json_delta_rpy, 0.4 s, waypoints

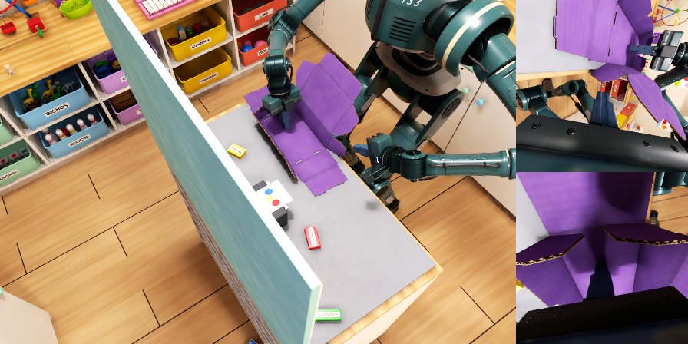R 420 -44 826, 2 27 -96, -100 -4 -3, 0. L 310 171 860, 6 -82 -57, -9 -57 82, 0. Base. Camera 869 644 1859, -23 -48 -85, -85 52 -6

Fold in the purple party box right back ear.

{"right": {"position": {"x": 0.0, "y": 0.1, "z": -10.8}, "rotation": {"roll": -0.3, "pitch": 0.3, "yaw": 0.2}}, "left": {"position": {"x": 19.9, "y": -34.1, "z": -21.8}, "rotation": {"roll": 1.5, "pitch": 0.8, "yaw": -0.5}}, "base": {"forward": 0.1, "left": -0.1, "turn_left": 0.0}}
